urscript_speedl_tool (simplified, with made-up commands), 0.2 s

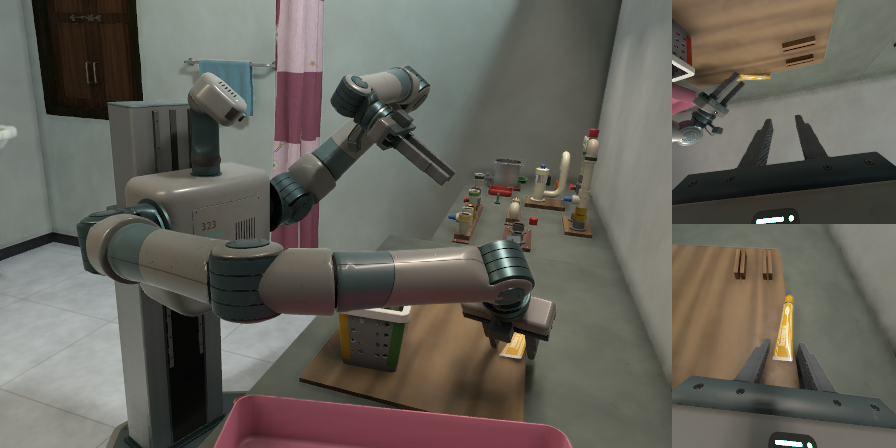R 325 456 787, 36 75 56, 84 0 -54, 51. L 228 213 1025, 75 55 -37, 44 1 90, 42. Base. Camera 486, 1 30 95, 100 -4 0

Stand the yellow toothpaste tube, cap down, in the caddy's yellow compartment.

right: speedl(in_tool([-0.002, -0.001, 0.005, 0.00, 0.00, 0.00]), a=5)
right: rq_move(153)
left: speedl(in_tool([0.000, 0.000, 0.000, 0.00, 0.00, 0.00]), a=5)
left: rq_move(171)
set_base([0.000, 0.000, 0.00])
